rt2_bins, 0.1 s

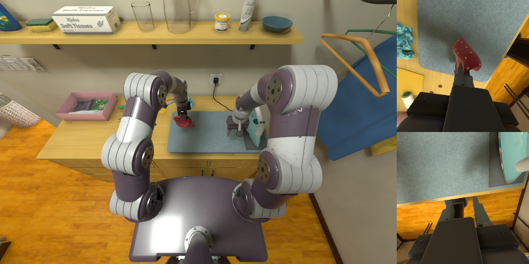R 392 -187 1071, 0 0 -100, 3 -100 0, 46. L 511 87 1055, 0 -1 -100, -100 -10 0, 3. Base. Head 0 57. Camera 13 0 1674, 54 0 -84, 0 -100 0

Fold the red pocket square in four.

0 128 128 128 128 128 128 130 128 130 135 128 128 132 255 128 128 128 128 128
